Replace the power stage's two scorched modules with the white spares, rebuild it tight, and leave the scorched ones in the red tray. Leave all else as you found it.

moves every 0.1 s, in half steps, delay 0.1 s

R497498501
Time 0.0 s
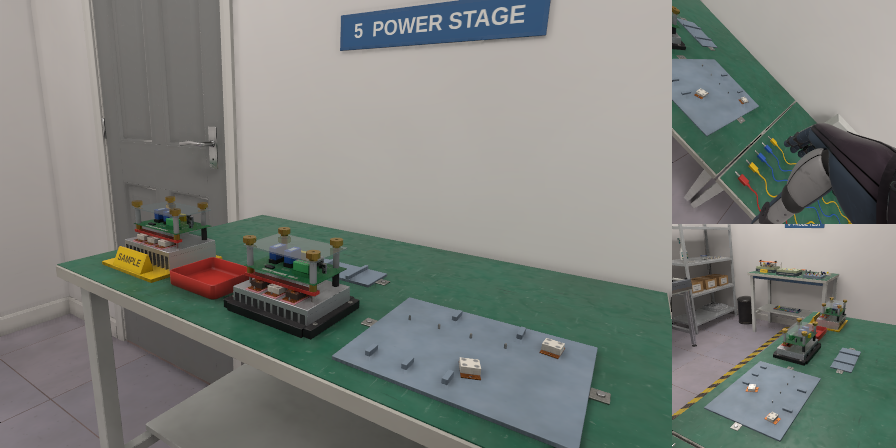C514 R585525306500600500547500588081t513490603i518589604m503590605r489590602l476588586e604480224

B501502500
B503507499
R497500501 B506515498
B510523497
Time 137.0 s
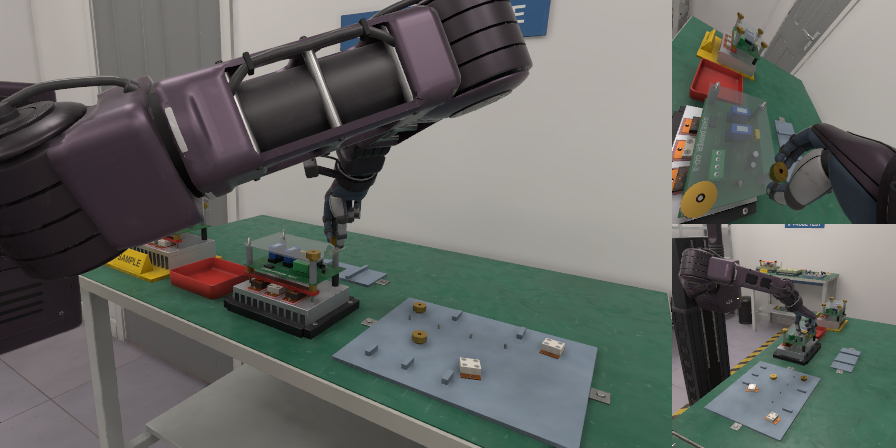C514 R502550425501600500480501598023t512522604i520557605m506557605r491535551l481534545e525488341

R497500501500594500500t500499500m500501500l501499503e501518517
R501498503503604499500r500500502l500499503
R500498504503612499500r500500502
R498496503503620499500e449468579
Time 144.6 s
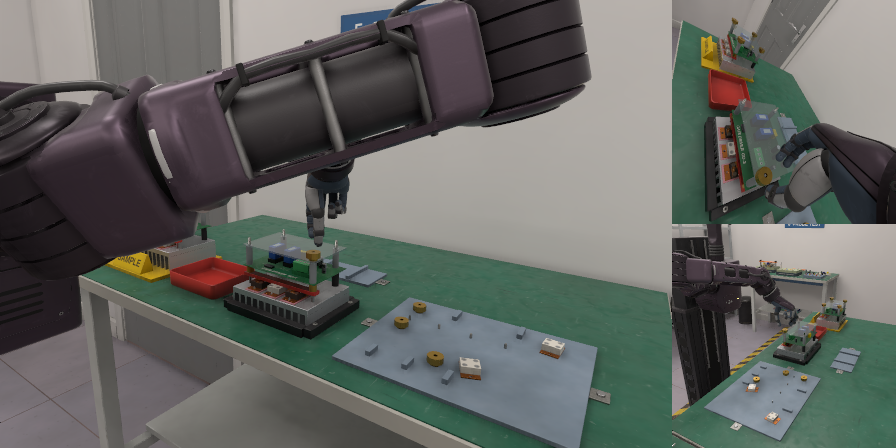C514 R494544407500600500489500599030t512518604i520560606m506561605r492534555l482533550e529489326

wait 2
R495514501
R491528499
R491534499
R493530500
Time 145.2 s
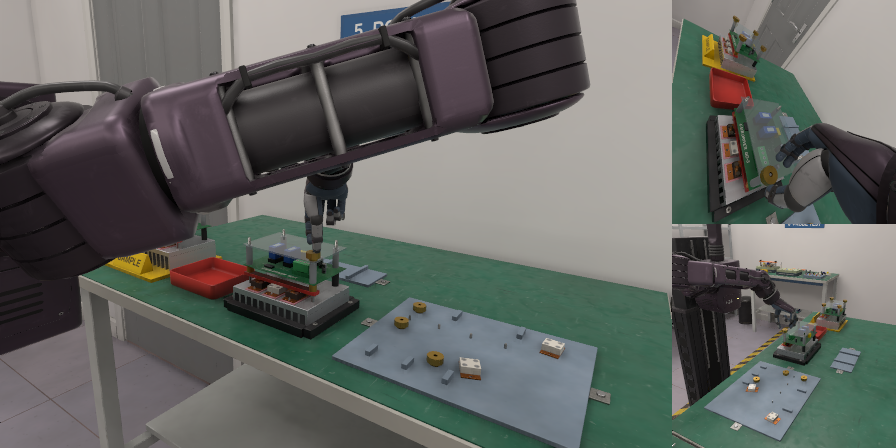C514 R494547407500600500489500599030t512518604i520560606m506561605r492534555l482533550e529490326

R496518500
hold
R498500499
Rt500505500i500494500m500495500
hold
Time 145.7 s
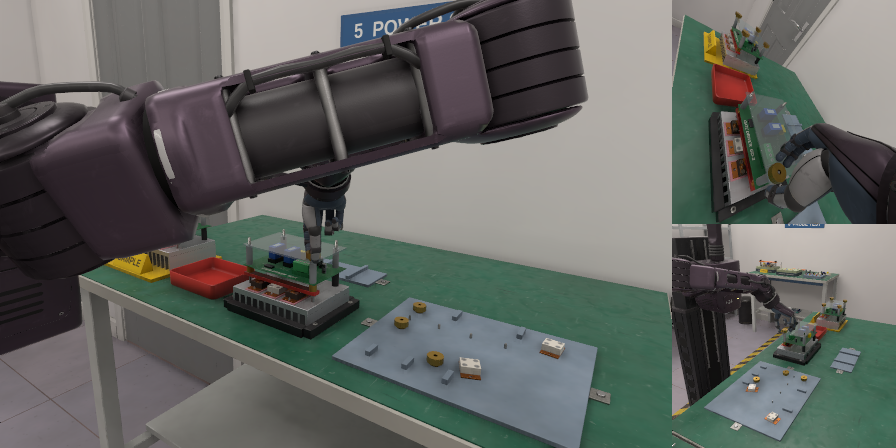C514 R493551407500600500489500599030t512518604i520560606m506561605r492534555l482533550e529492327

Ri500494499m500495500
Rt500504500i500496499m500495500
Ri500499500
Rt500501500
Rt501506498i500496499m499497498
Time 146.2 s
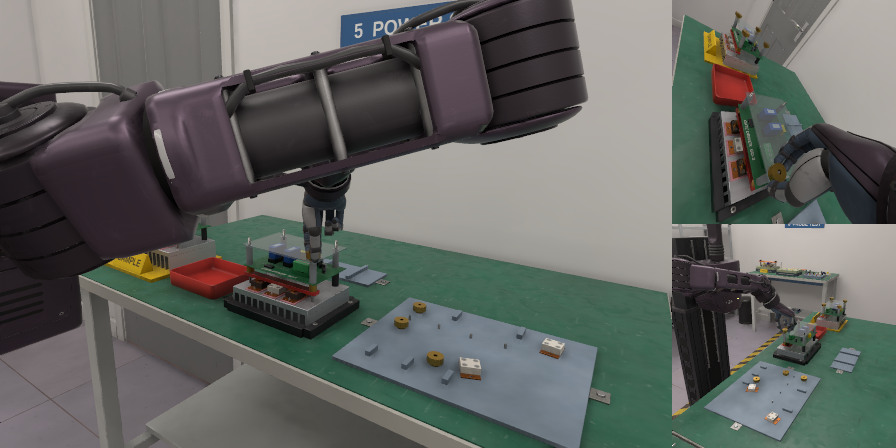C514 R493551407500600500489500599017t512524604i520554605m506553605r492534555l482533550e529492327

Rt502514496i499492498m499494497r500500498l500500498
R497500501500494500500t502520493i499489496m499491496
R497500501500464500500r500500497l501500498
R497500501500432500500m500491496l501500498
R497498501500410500500i498490497r500500498e510538503
R497498501500402500500m500492497r500500498l500500498
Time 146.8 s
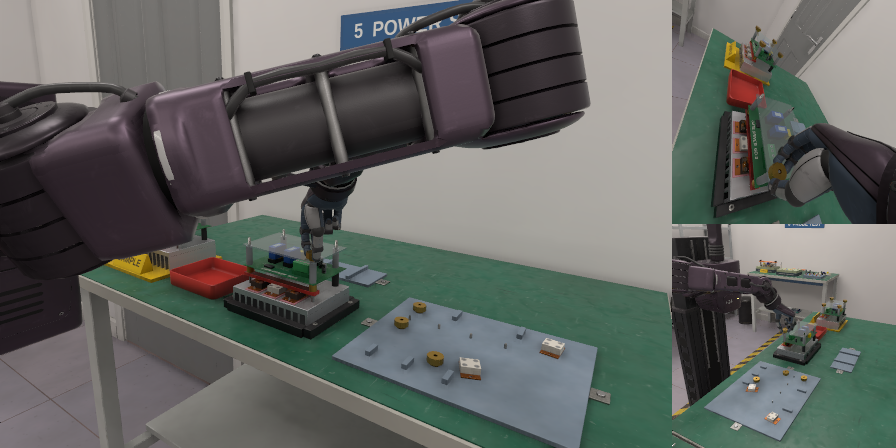C514 R493551407500600500474500597014t512526604i520553605m505552604r492534552l482533548e530494327

R498500499500396500500r500500498l500500498
R497500498500394500500
R497500498500390500500i498488496r500500498l500500498e489518570
R497500498500392500500
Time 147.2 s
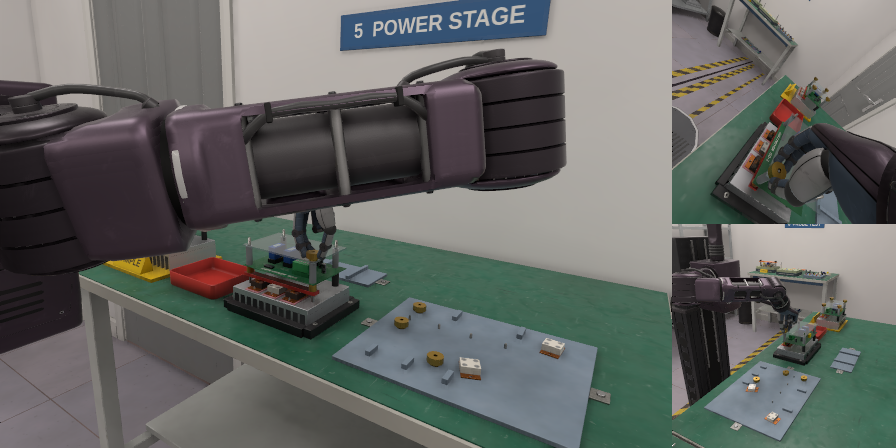C514 R493551407500600499416500554013t513527604i520554605m505552605r492534550l482533545e531503334

R497498498502416501500e482500562
R498498496502456501500t500514495i498489496m500493497r499501499l500501499
R498498496501486498500t500517494i498489496
Rt501518494i498488496m500492497
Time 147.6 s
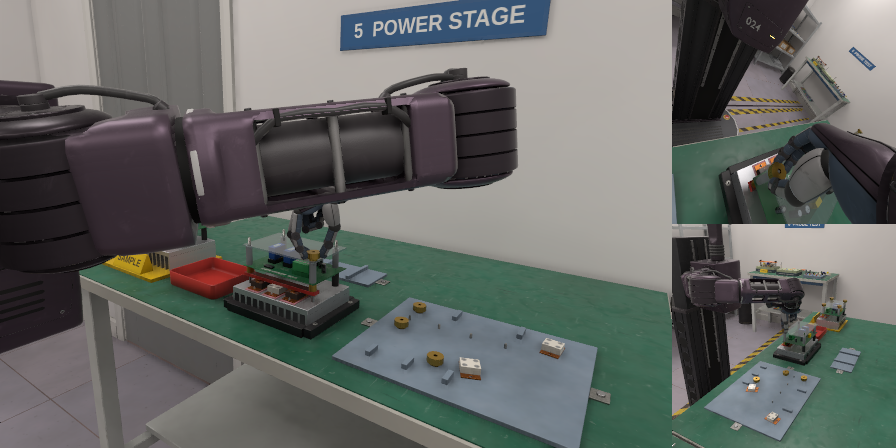C514 R493551408499600500400499503013t513526604i520553605m505551605r492534548l482533544e528503345

Rr500501499l500501499
R498498499500500500500
hold
hold
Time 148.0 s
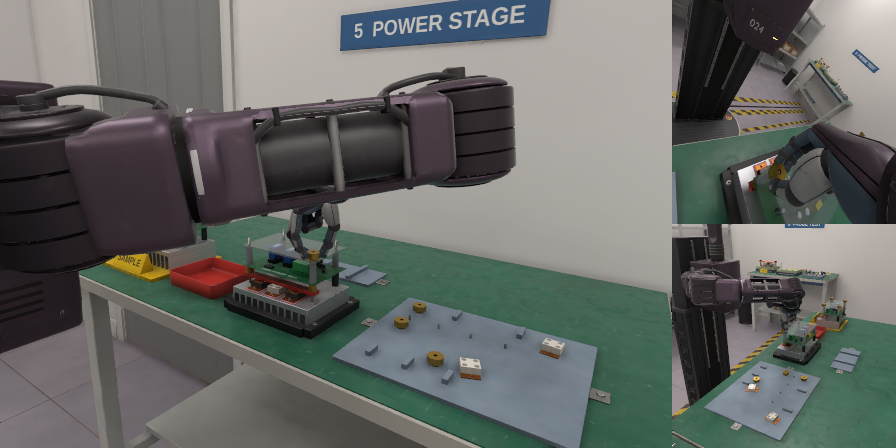C514 R493551408499600500400499500014t512526604i519553605m506551605r492535547l482535543e528503346

hold
R499500497501500498500t501515495i499491497m499494497r500501500
R499500497499506497500t500506498i500497499m500498499e500490496
R499500497499546497500t500499500i500501500m500501500r500499500e510482459
R499500497499590497500t500497500i500503500m501503500r500499500
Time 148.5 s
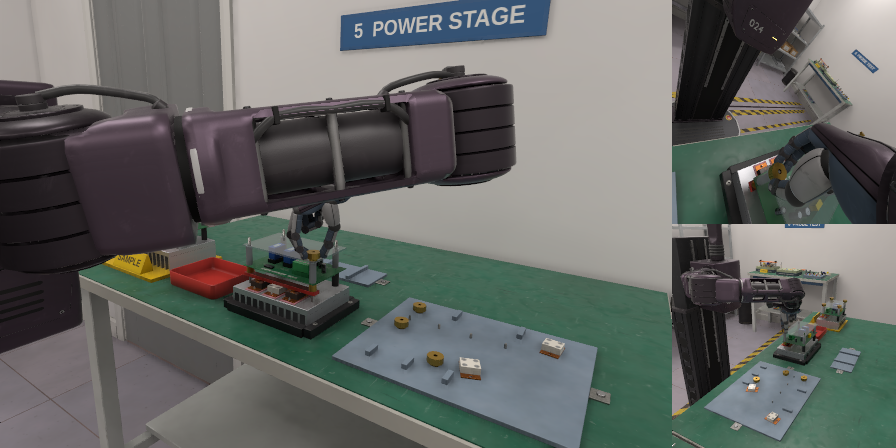C514 R493551408499600500400499502015t512525604i519554605m505552605r492536547l482535542e528503346

R499500497501618498500t500496500i500504500m500504500
R498498499501622498500e507458421
R497498501503612499500
R496496500502596501500i499501500
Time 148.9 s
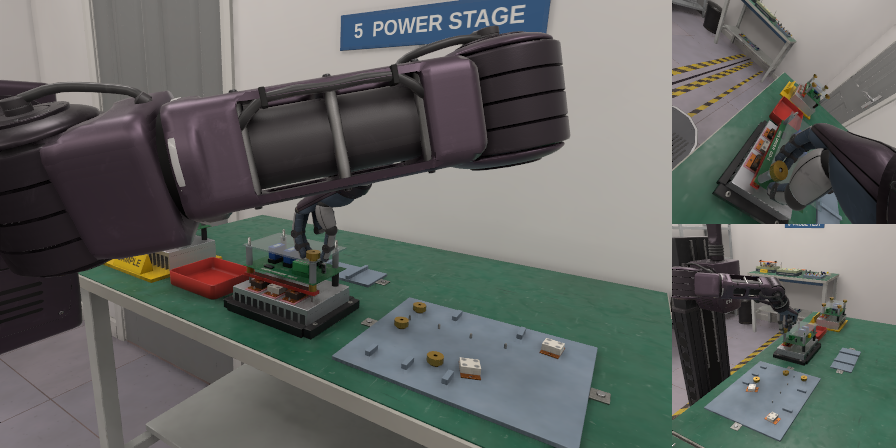C514 R494551407501600499429502570023t512521604i520558605m506557605r492535547l482535542e530498332

R496498500502586501500i500501500m500502500r500499502l500500502e483436481
R496498500502584501500t501499500r500499505l500499502
R496498500502586501500i501500500r500499504l500498505
R497498501500590500500l500499503
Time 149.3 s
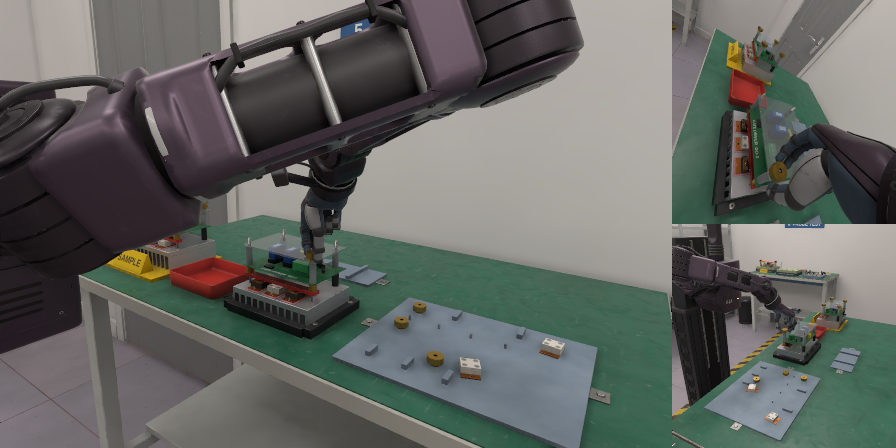C514 R493551407500600499480501598025t512521604i519559605m506558605r492534550l482534544e527486328

R499498502500604500500r500500502e485482549
R498498503503616499500l501500501
R498498503503624499500r500500502e457466596
R496500502500624500500t500500501r500500502l500500501e426440610
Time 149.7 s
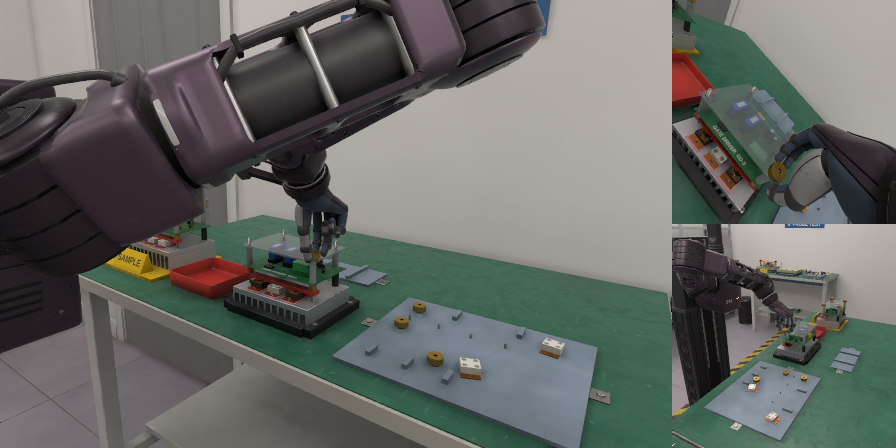C514 R493551407500600500548500588026t513520604i520558605m506559605r492534553l482533547e524482336

R497500501500624500500l500500501e393412611
R497498501498624499500t500504500i500495500m500495500r500500502l500500502e370408602
R500496500499626497500t500506500e377436590
R497496501501612498500i500495500m500495500
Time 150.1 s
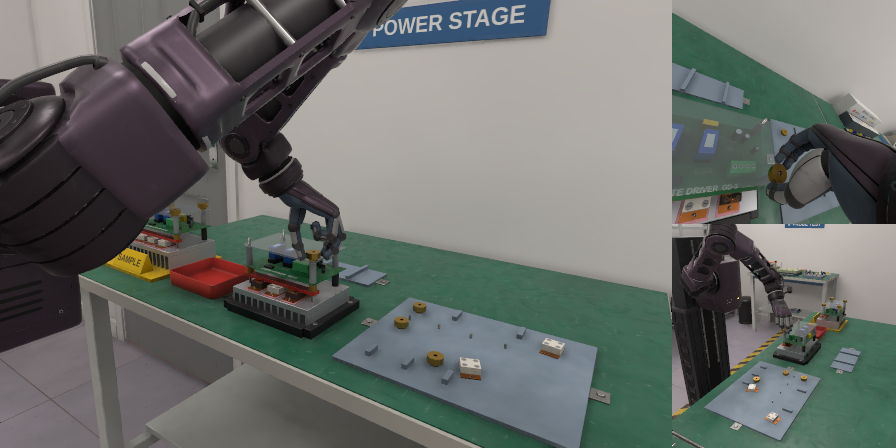C514 R493551407500600500597500523021t513522605i520556605m506556605r492534555l482533549e506468357

R497498501500572500500t500501500i500499500m499500500e454496538
R498500499499518502500t502507498i499498499m500498499r500500499
R500500500500454500500t503514496i499494498m500495498r500500497l500500498e503484479
R500500500500406500500t503520493i499492497m500493497l501500498
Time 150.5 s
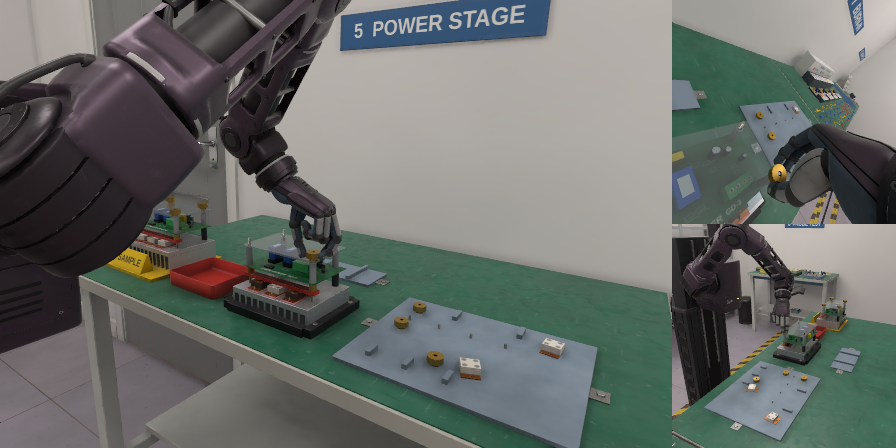C514 R493551407500600500599500486017t512523605i520553605m505553605r492534555l482533550e495464365

R498500499500380500500t502520493m499494497r500500497e566502428
R498500499499374502500l501500498e603538408
R497500501499374502500t501520493i498490497m500493497r500500498e629578393
R499500502500374500500r500500498l500500498e629608384
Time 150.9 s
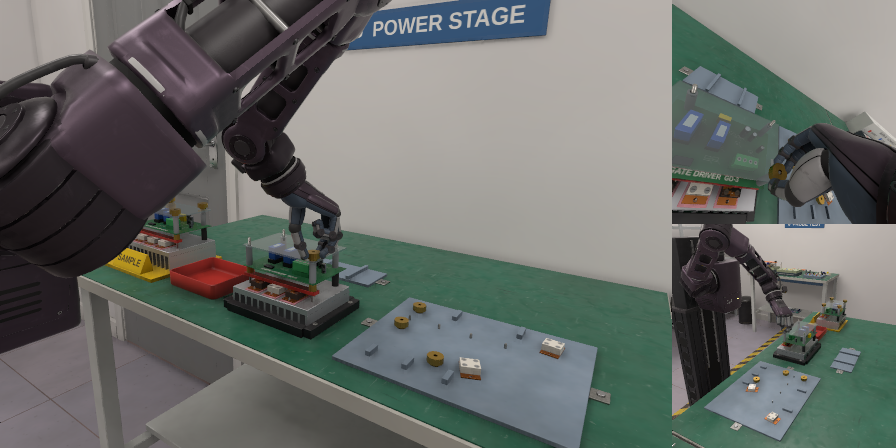C514 R493551407500600499580501560014t513526604i520553605m505552604r492534552l483533547e506465353

R500500500503378499500r500500498l500500498e602610386
R500500500502382501500e567588403
R498500499500396500500r500501498l500500498
R498500499500406500500
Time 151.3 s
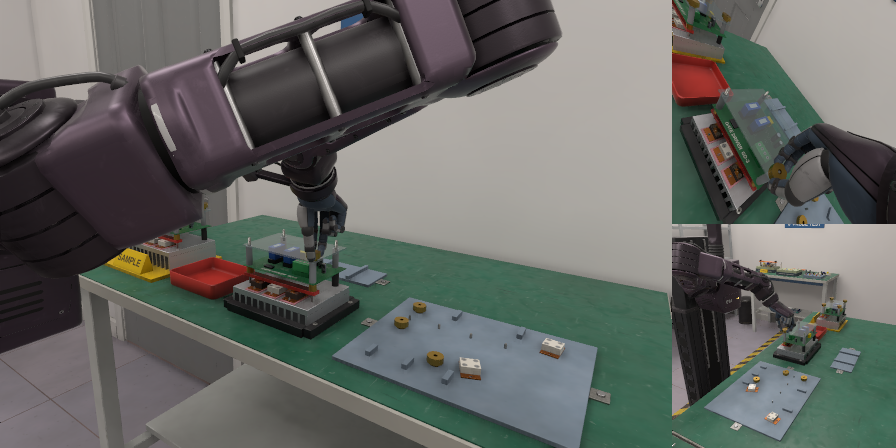C514 R493551407500600499513501599014t513526604i519553605m505551604r492534550l482533545e526484333

R499500502500412500500e514532476
R499500502502414501500t500518493i499488496r499501499l500501499e519554488
R500500500502412501500
R500500500500404500500
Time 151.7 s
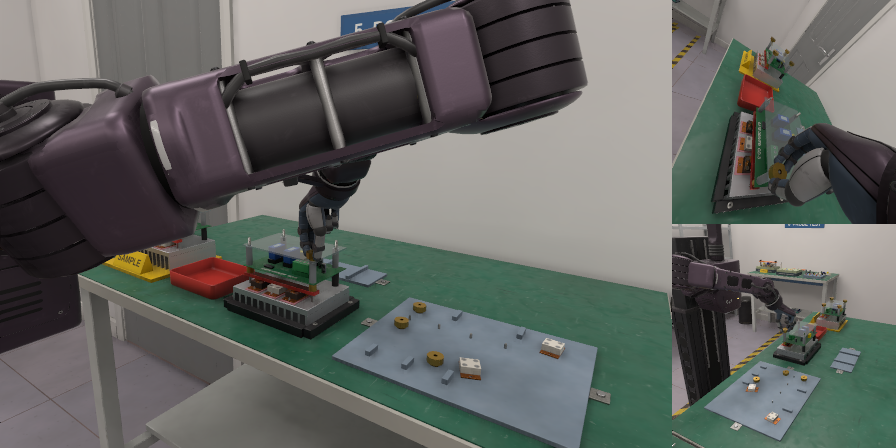C514 R493551407501600499462501592014t513526604i520553605m505552604r492535548l482534543e529491327

R497500501500392500500
R498500499500382500500t500517494r500501499l500501500
R498500499500376500500e486528582
R498500499500394500500t500510497i499493498m500495498e479508583
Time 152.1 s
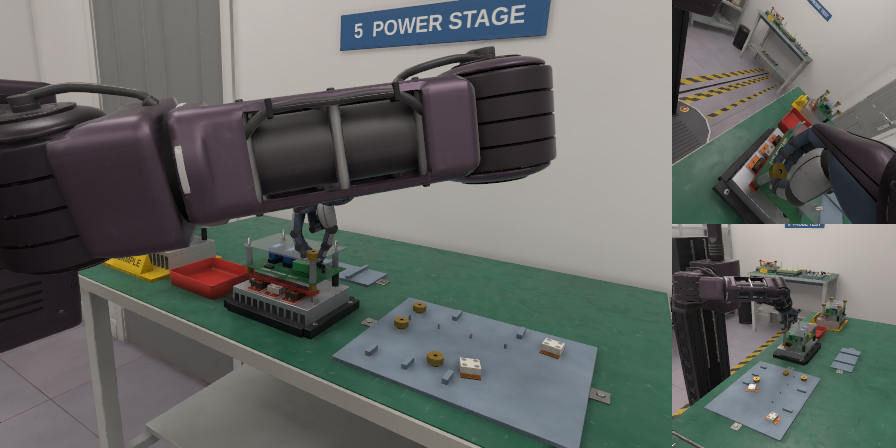C514 R493551407500600500412500547013t512527604i520553605m505552604r491535547l482535543e530501335

R498500499500436500500t501501500i500499500m500499500r500499500l500499500
R498500499501496498500t501498500i500502500m500502500r500499501
R498500499501560498500t501496500i500504500m500504500e512486452
R499500497501604498500i500504500
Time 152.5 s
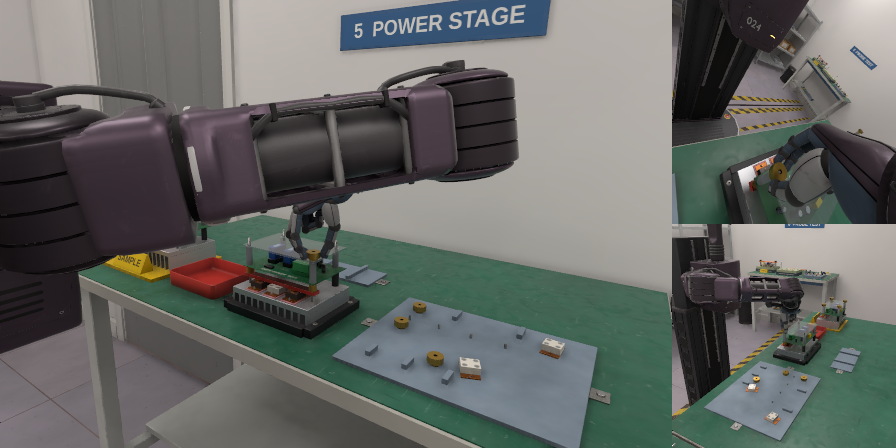C514 R493551407500600500400500508018t512524604i521554605m506554605r491535548l481534543e528502345

R498498499500620500500t500498500
R496498500500618500500e502450429
R495498501502604501500
R495496501502592501500t500499500r500500502l501500501e479422476
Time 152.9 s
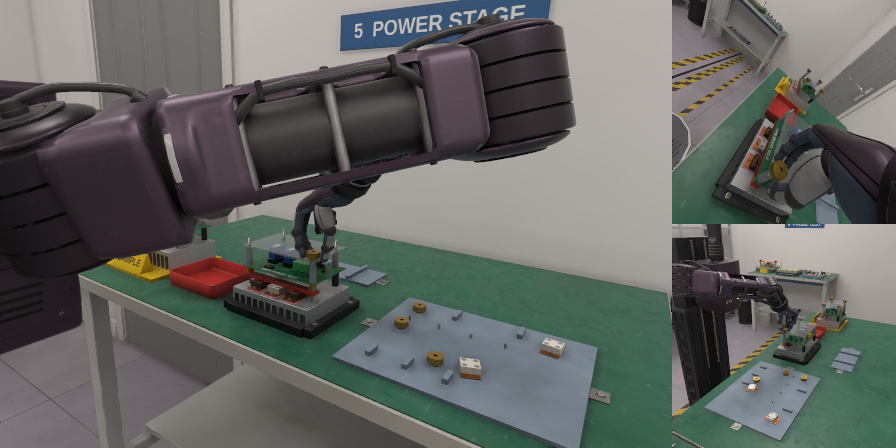C514 R494551407501600499434501575023t512522604i521558605m506557605r491535548l481534543e530496331

R496498500502584501500m500501500l501499504
R497498498500582500500r500499505e473434507
R497498498500578500500i499501500m500501501r500500503
R499498502500584500500r500500503
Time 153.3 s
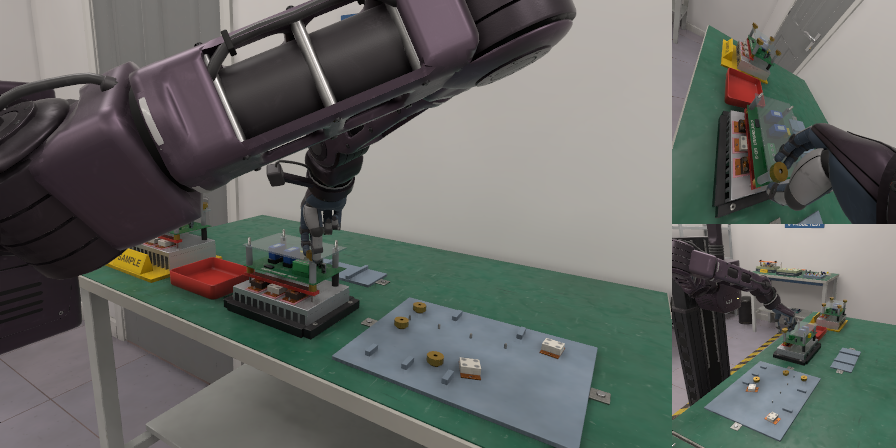C514 R493551407500600499484501599024t512521604i521558605m506558605r492534552l482533546e526482329

R500500504502602501500l500500501
R500498504502616501500r500500502l500500501e474482575
R498498503503624499500l500500501
R496498502501624498500l500500501e428446606
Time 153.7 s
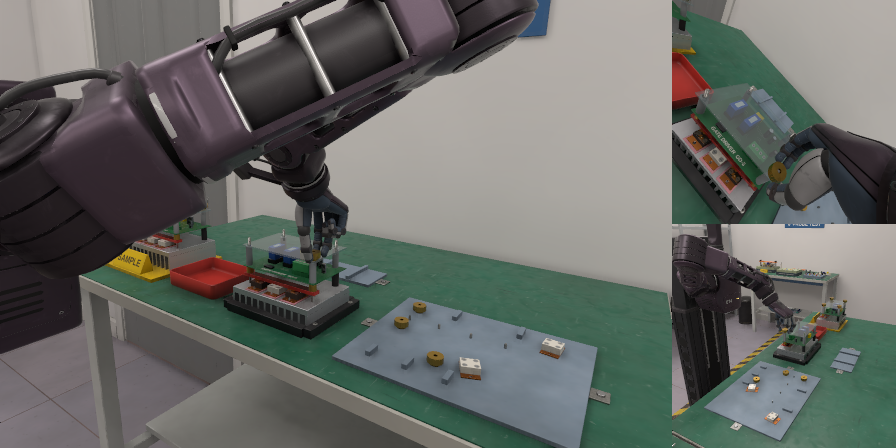C514 R493551407499600500550501586025t512521604i520559605m506558605r492534554l482533548e523479337

R496500500500624500500r500499501l500500501e392424608
R497498501498624499500t500504501i500495500m500494500l501500502e369416599
R498496499498626499500e378442588
R497498501500610500500t500504500i500494500m500495500
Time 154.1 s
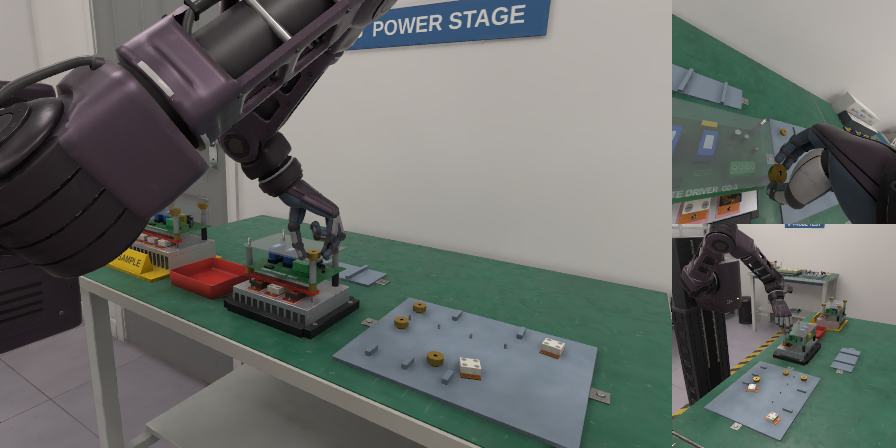C514 R493551407500600500598500521021t512522605i520556606m506555606r492534555l482533549e505467357

R497500501500568500500t501503499i500499499m500499499
R499500502500512500500t502509497i500497499m499497498r500500499l500500499
R500500500500448500500t503515495i499495498m499494497r500500497l500500498e513488475
R498498499500402500500
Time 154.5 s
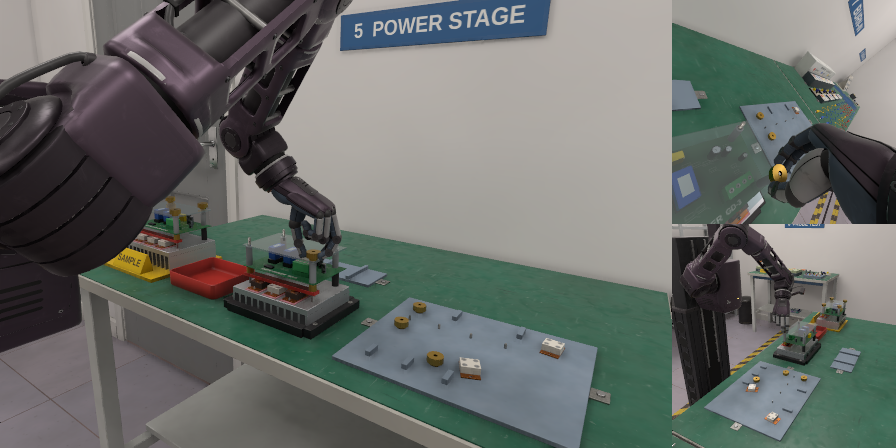C514 R493551407500600500599500484017t511523604i520553605m505553605r492534555l482533550e495464365

R499498497500380500500t503517494i499495498m500494497l501500498e568504424
R498500499499376502500t502518494i499493498r500500498l501500498e606542407
R497500501499374502500t501518494i499491497m500494497r500500498e630584391
R499498502500374500500t500518494r500500498l500500498e628614383
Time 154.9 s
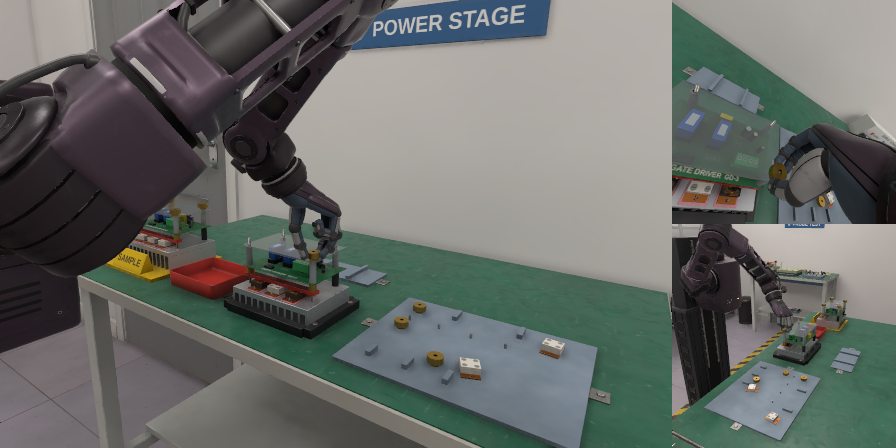C514 R493551407500600500585500553014t513526604i519553605m505551604r492533552l483533547e507466353

R500498500503376499500t500517494m500493497r500500498l500500498e598610386
R500500500501382498500
R498500499500396500500t500517494r500501498l500501498
R497500501500406500500
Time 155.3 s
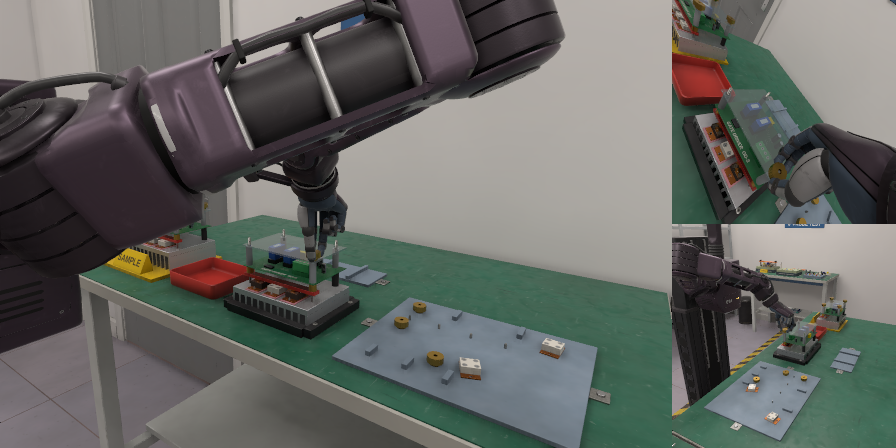C514 R493551407501600499509501600014t513526604i520553605m505551604r492533550l482533545e526484332

R500500500500414500500e511526481
R500498500500416500500
R499500502499416502500t499517494m500493498r500501499l500501499
R497500501499408502500
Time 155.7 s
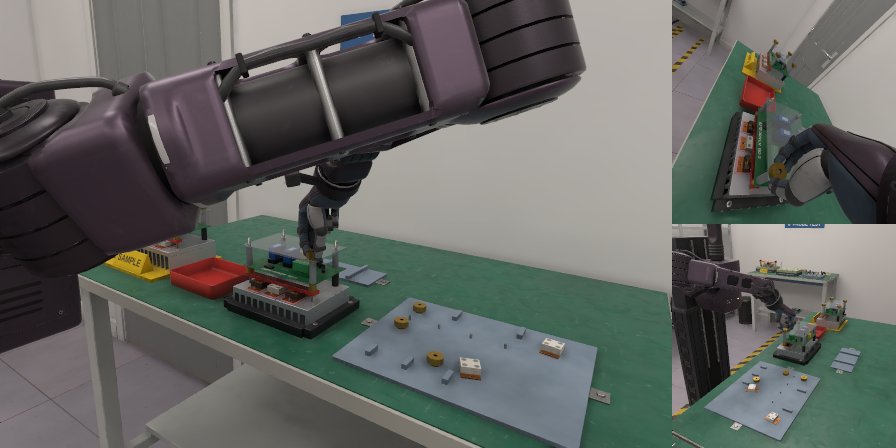C514 R493551407501600500453501588014t513527604i520553605m505552604r492534548l482534543e528489328

R497500501499392502500
R497500501500380500500e497544568
R497500501500374500500t500515494i498489496m499492496r499501499
R496498500499398502500
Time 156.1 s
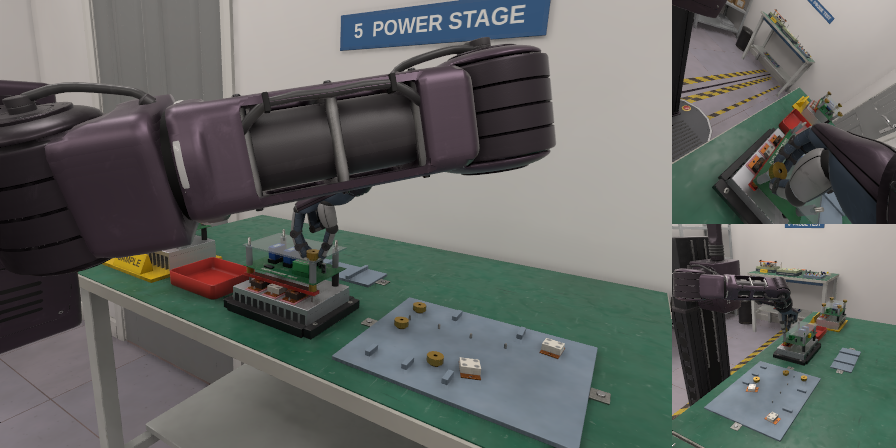C514 R493551407501600501406500535013t512527604i520554605m505552605r492535547l482535543e530499335

R497498498497444501500
R497498498498482499500
hold
hold
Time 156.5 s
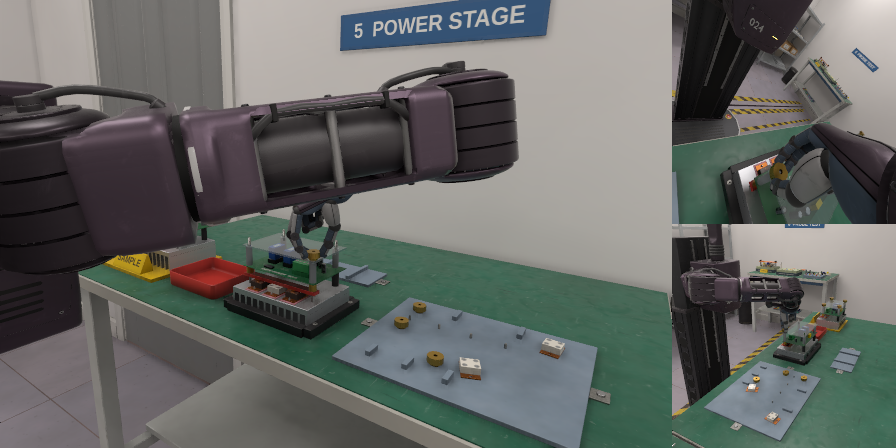C514 R493551407500600501400500501013t511527603i519553605m504552604r491536547l482535543e528502345

R497498501498498499500t500512497i499492498m500494498
R498498499498504499500t500504499i500497499m500498499
R498500499498544499500t500499500i500501500m500501500e509486466
R498500499498588499500t500497500i500503500m500503500
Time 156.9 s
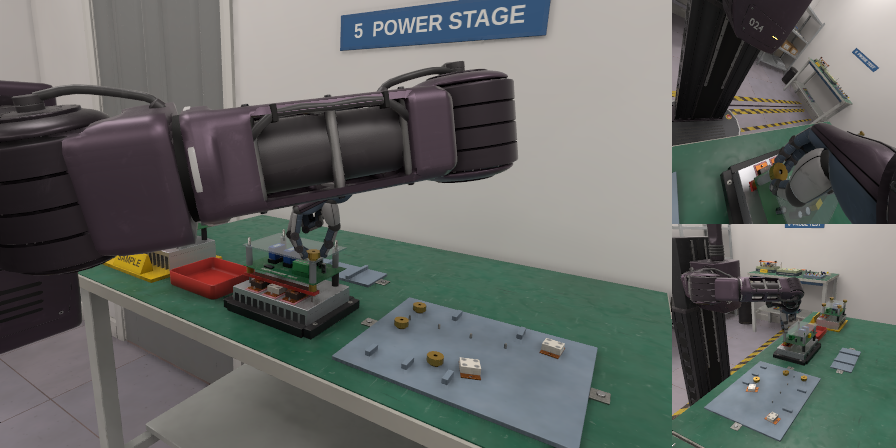C514 R493551407500600500400500503015t511526604i519554605m504553605r491536547l482535543e528502345

R498498499500616500500t500497500i500503500m500503500e515468416
R496498500500622500500
R495498501502610501500e493438445
R495498501502592501500i499499500
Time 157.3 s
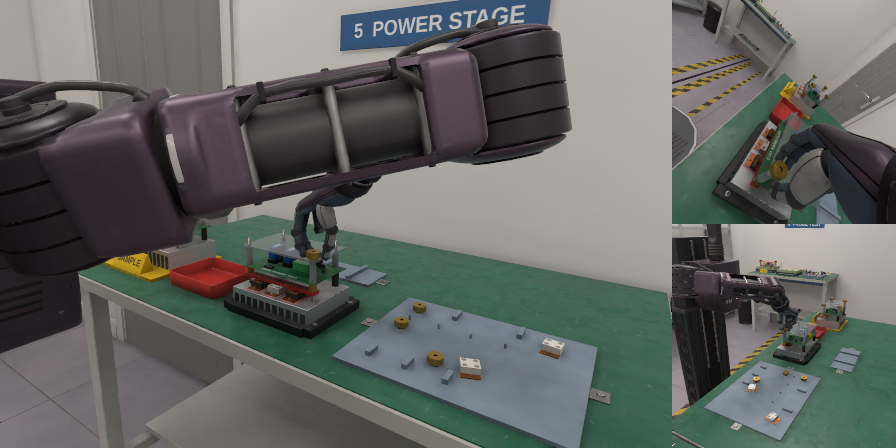C514 R494551407501600500422501563021t510523604i520558605m504556605r491536547l482535543e530497332

R496498500500582500500t501498500i500499500m500501500r500499502l500499501
R495498497499580502500i501500500r500498505l500498505e490470494
R496500500500582500500t502498500i501501500m501501500r500500504l500499504e504510500
R499500502500586500500t501499500r500500502e512534512
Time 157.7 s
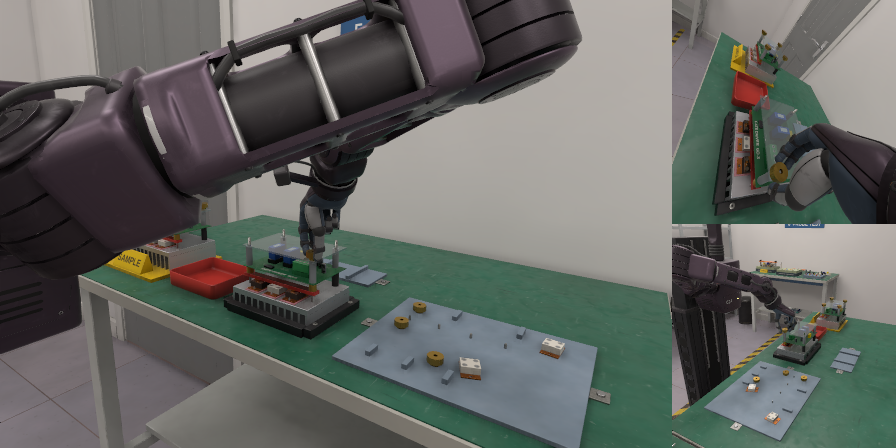C514 R493551407500600499477501597023t511522604i520557605m504557605r491534550l482533546e527485328

R501498503503598499500t501499501r500500502l501500501
R498498503503612499500l500500501e484486567
R495498504503622499500m500501500l500500501e457448596
R495498504500624500500r500500502l500500501e425412611
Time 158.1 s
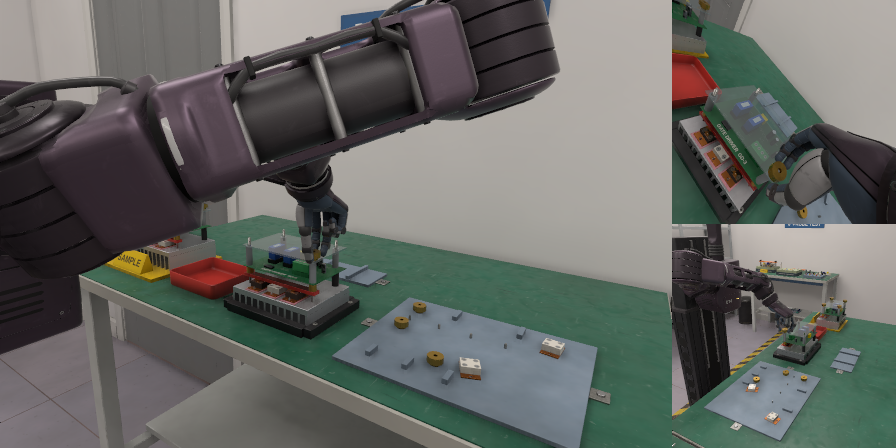C514 R493551407500600500543500590025t512520604i520558605m505558605r491534553l482533547e527488334

R497498501498626499500l501500501e392388613
R500498500498626499500t500505500i500496500m500496500r500499502l501499502e368390605
R501498498499626497500t500506500e369418592
R501496498499622497500i500496500m500496500r500500501e392456576
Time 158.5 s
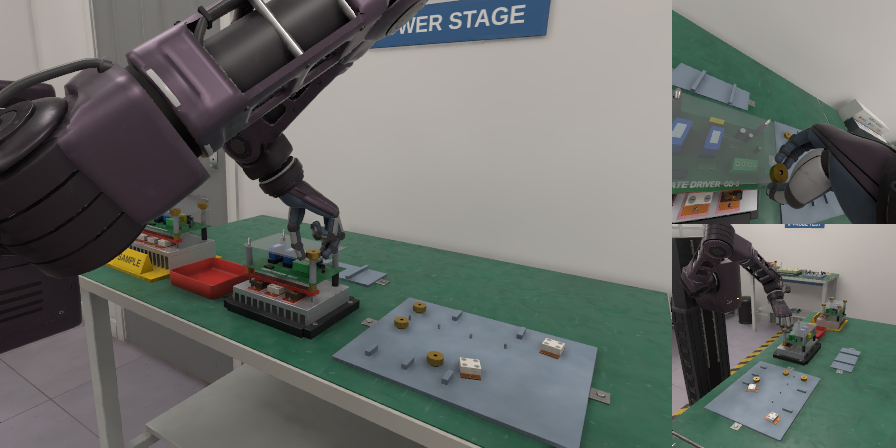C514 R493551407499600500592501539024t512521605i520557605m505558605r491534554l482533549e509470355

R498498499500586500500t500501499i499500500m500501500
R499498502500538500500t502506498i499499499m500499499
R502500501500470500500t502513496i499496499m500496498r500500498l500501498e503490488
R502498501500416500500t503519494i499493498m499492497l501500498
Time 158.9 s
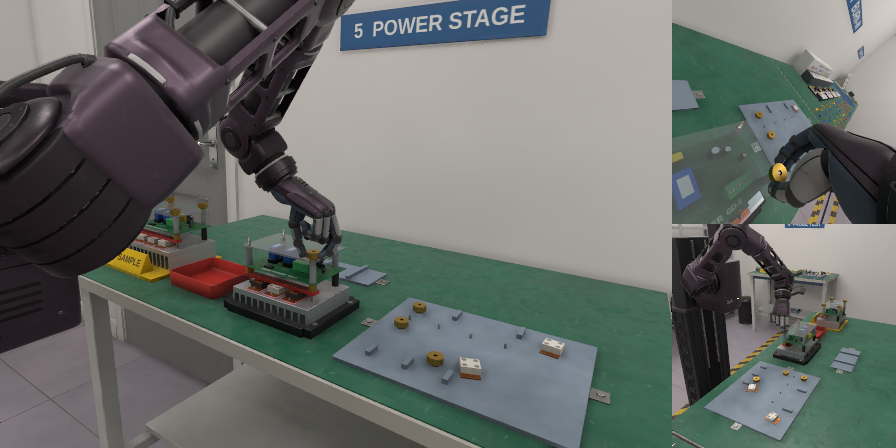C514 R493551407500600500599500483018t511524604i519554604m505554604r491534555l482533550e495465365

R501498498500384500500t504521493i499493498r500500497l501500498
R498500499500376500500t503520493l501500498e590524414
R498500499500374500500t501520493i499492498r500500498e623568398
R499500502500374500500i499491497m500495498r500500498l500500498e634606384
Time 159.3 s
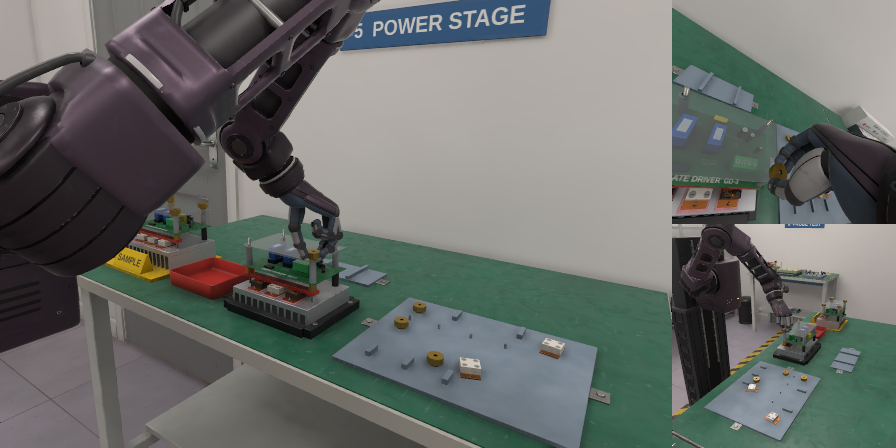C514 R493551407500600500584500554014t513527604i519554605m504552604r492534552l483533547e504464355

R502498501500374500500t500518493i499490497m501494498r500500498l500500498e609610383
R500500500500376500500r500500498
R500500500500390500500
R499500502502404501500r500501498l500501499
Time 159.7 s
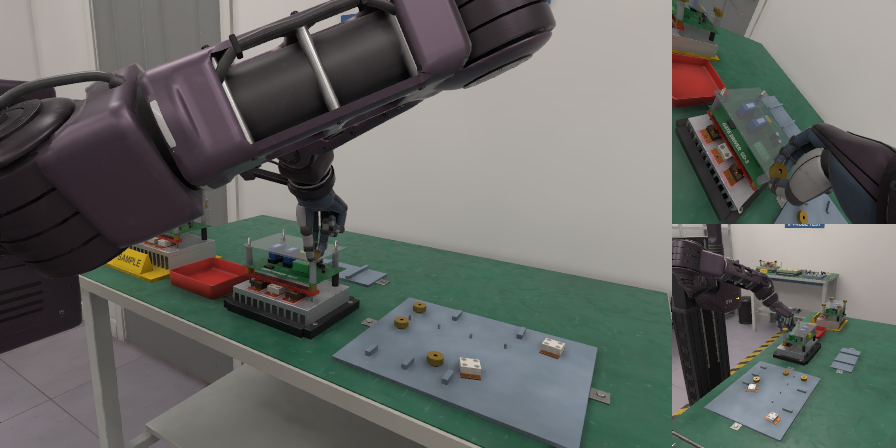C514 R493551407500600499517501599014t513527604i519554605m505552604r492534550l482533545e525482334

R499500502502414501500
R499500502502418501500e514534488
R499500502500418500500
R499500502500416500500t500518494r500501499l500501499
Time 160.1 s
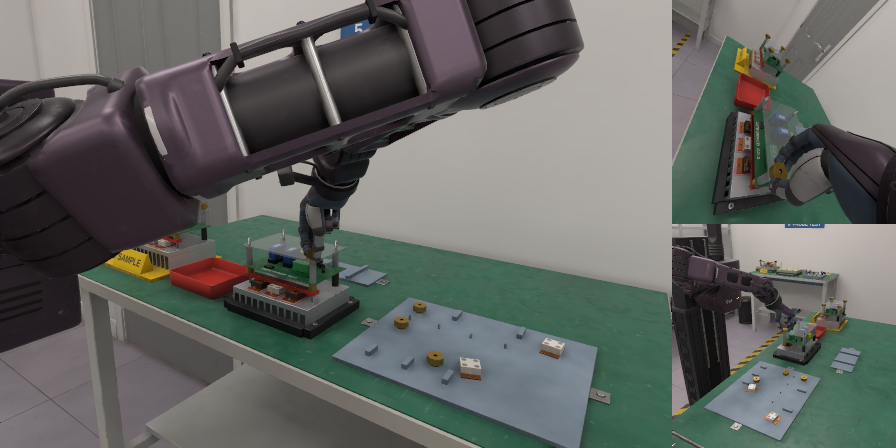C514 R493551407500600499460501592014t512527604i519554605m506553604r492534548l482534544e527486328

R499500502500402500500
R497500501500388500500e503552553
R497500501502376501500
R497500501502380501500t500514495i499492497m499494497r500501499e483524583
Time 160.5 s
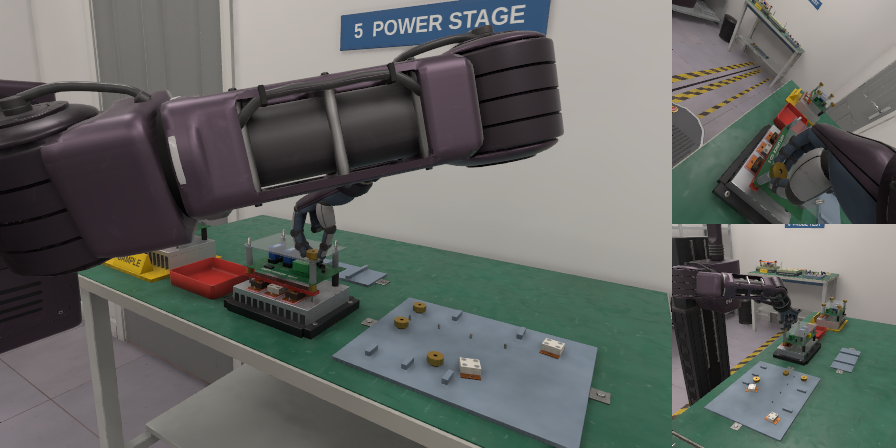C514 R493551407500600500411500546014t512527604i519554605m506553604r492535548l482535543e530497334

R497500501500416500500t500505498i500497499m500498499
Rt500499500i500501500m500501500r500499500
R498500499499530497500t500497500i500503500m501503500r500499501
R499500497501584498500t500497500i500504500m500504500
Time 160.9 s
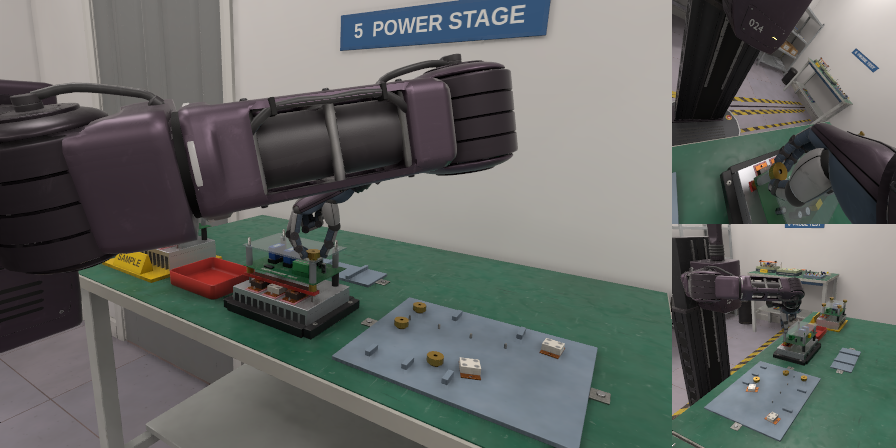C514 R493551407500600500400500501017t512525604i520555605m505554604r492535547l482535543e527501346

R499498497501616498500e517472412
R497496498501622498500i500501500
R495498501502608501500i500499500e493438445
R495498501502590501500m500499500
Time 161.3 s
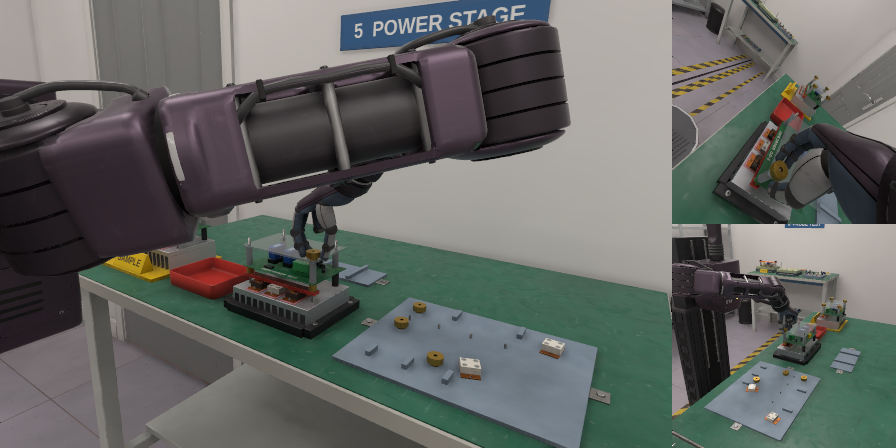C514 R494551407501600499428501569022t512523604i520558605m505557604r492535548l482535543e530496332

R497498501502580501500t500498500m500500501r500499503l500499503
R497498498500578500500t501498500i500501500e485460494
R497498498499578502500m500501501l500499505e499496497
R497500501500580500500r500500502e511530509
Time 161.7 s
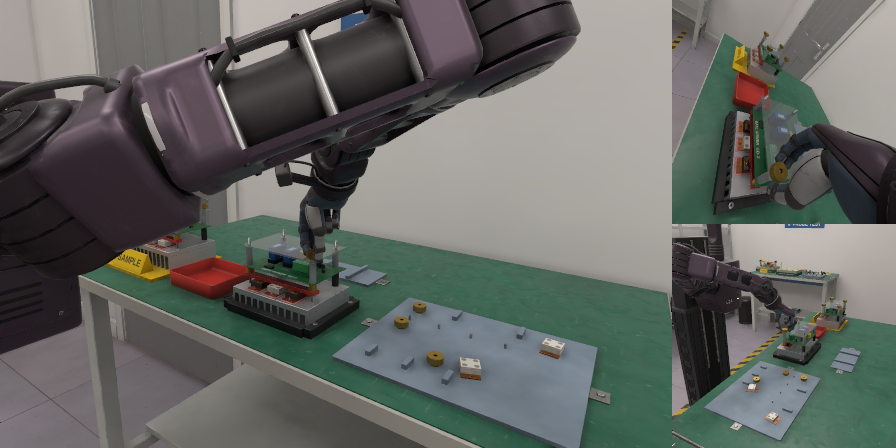C514 R493551407501600499474501597024t512521604i520558605m505558605r492534551l482534546e527484328

R501500503502592501500l501499503
R500498504503608499500r500500502
R497496505503620499500e468466586
R494498503500622500500r500500502l500500501e437430607
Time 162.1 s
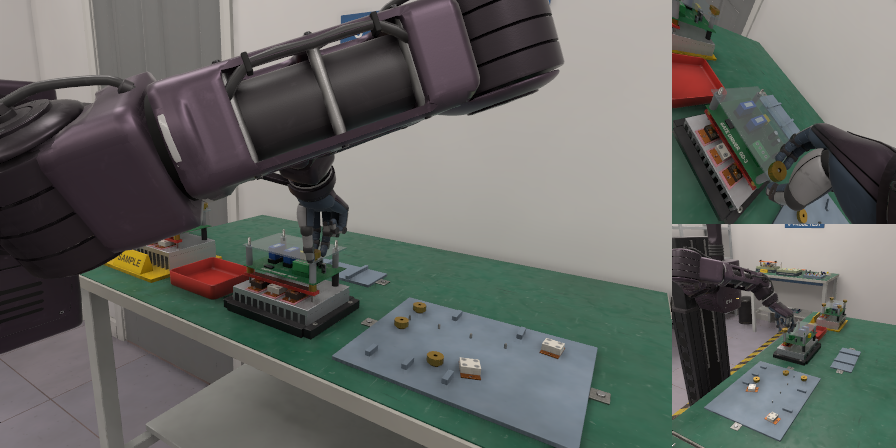C514 R493551407500600499528501596025t513521604i520558605m505558605r492534552l482533549e527487333

R497500501500624500500e403400612
R500498500498626499500m500498500r500500502e376392608
R501498498499626497500t500504501i500497501m500495500e364410596
R500496500499626497500m500495500e386448583
